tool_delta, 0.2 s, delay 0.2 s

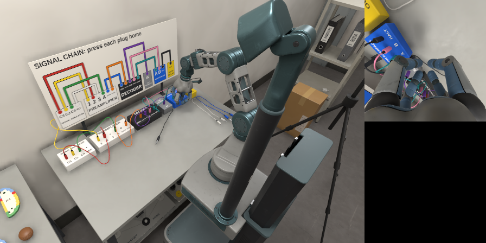R 33 847 1055, -14 99 4, -44 -3 -90, 25, tips 0 -22 158, 21 0 158, 0 22 157, -21 0 157. Base. Camera 965, 4 70 72, 100 -6 0

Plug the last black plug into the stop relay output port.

R490615518460532540501i500500500m500500500r500500500 B500500500
